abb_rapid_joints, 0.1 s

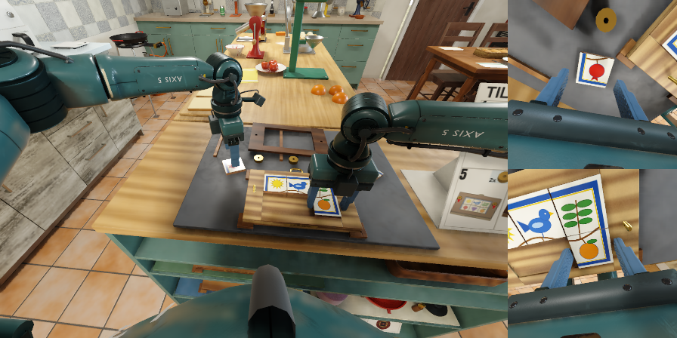R joints 100 43 -100 117 -85 83 -105, 391 -141 44, 0 1 -100, -3 -100 -1, 63. L joints 102 21 -104 77 -77 83 -15, 532 90 61, 0 -1 -100, -94 -35 0, 69. Torso joints 372. Base. Camera 112 5 404, 72 4 -69, 6 -100 0
T_ROB_R: MoveAbsJ [99.9,42.6,-100.2,117.3,-85.0,83.0,-104.5], vmax, fine, tool0;
T_ROB_R: g_MoveTo 62.9;
T_ROB_L: MoveAbsJ [101.6,20.9,-104.1,77.1,-76.9,82.7,-15.3], vmax, fine, tool0;
T_ROB_L: g_MoveTo 68.9;
Set_torso [371.6];
Set_base [0.0,0.0,0.0];

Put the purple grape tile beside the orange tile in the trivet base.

T_ROB_R: MoveAbsJ [100.0,42.6,-100.1,117.3,-84.8,83.2,-104.6], vmax, fine, tool0;
T_ROB_R: g_MoveTo 69.9;
Set_base [-0.1,-0.1,0.0];
